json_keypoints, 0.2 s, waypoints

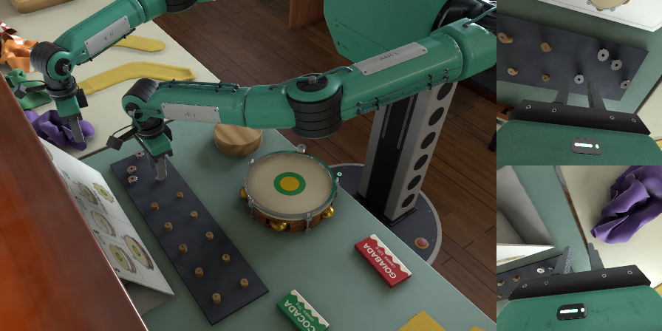R 801 -324 91, 0 1 -100, -20 -98 -1, 33. L 684 -126 54, 0 -1 -100, -1 -100 1, 33. Base. Camera 967 675 877, -40 -58 -71, -82 58 -1
{"right": {"points": [801.2, -325.0, 210.8, 806.5, -298.6, 91.0, 796.0, -350.3, 90.7]}, "left": {"points": [684.0, -125.4, 173.6, 683.8, -152.4, 53.7, 684.1, -99.5, 53.4]}, "base": [0.0, 0.0, 0.000]}

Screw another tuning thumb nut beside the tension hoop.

{"right": {"points": [801.1, -325.3, 210.8, 806.4, -298.8, 91.0, 795.9, -350.5, 90.7]}, "left": {"points": [683.5, -126.0, 170.4, 683.3, -153.0, 50.5, 683.6, -100.1, 50.3]}, "base": [0.1, -0.1, 0.000]}
